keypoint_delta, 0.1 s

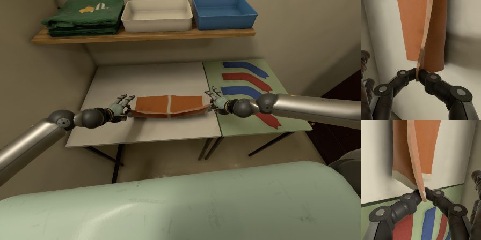R 183 565 445, -29 71 64, -24 -70 67, 0, tips 0 -4 142, 23 78 145, 0 7 148, -23 88 141. L -289 569 406, 20 71 67, -13 70 -70, 0, tips 0 3 142, 23 -78 145, 0 -8 147, -23 -78 145. Base. Head -6 59. Camera 1457, 0 86 52, 100 0 0

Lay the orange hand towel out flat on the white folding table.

R501511490502507491502508492t500527482i500500500m500453460r500502499 L502512489498507492498508493t500474483i500500500m500546461r500500500 B500500500
